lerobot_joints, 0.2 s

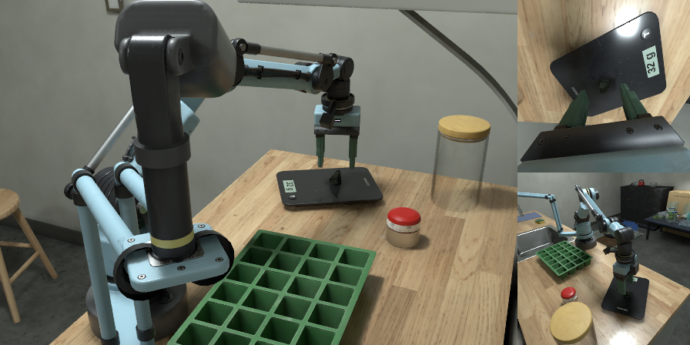R joints -28 54 106 2 87 -32, 484 266 76, 3 5 -100, -87 49 0, 58. Camera -48 -764 591, 29 86 -43, 94 -33 -3
{"j1.pos": -28.2, "j2.pos": 53.5, "j3.pos": 106.1, "j4.pos": 1.5, "j5.pos": 87.2, "j6.pos": -32.2, "grip.pos": 62}

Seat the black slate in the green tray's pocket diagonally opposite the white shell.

{"j1.pos": -29.0, "j2.pos": 57.0, "j3.pos": 102.4, "j4.pos": -0.1, "j5.pos": 89.9, "j6.pos": -38.9, "grip.pos": 62}
